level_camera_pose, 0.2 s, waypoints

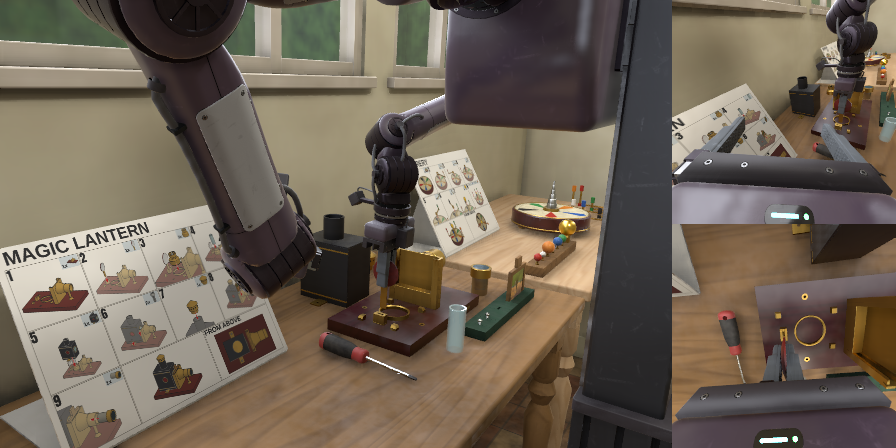R 102 374 1030, -6 100 4, 60 0 80, 5. L -86 238 808, -1 19 98, 96 26 -4, 110. Base. Camera 1292, 0 25 97, 100 -2 0
R525594507494600504560500580005 L478560452499519598596526496110 B500500500

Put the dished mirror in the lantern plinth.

R525594508495600503560500580000 L479560452
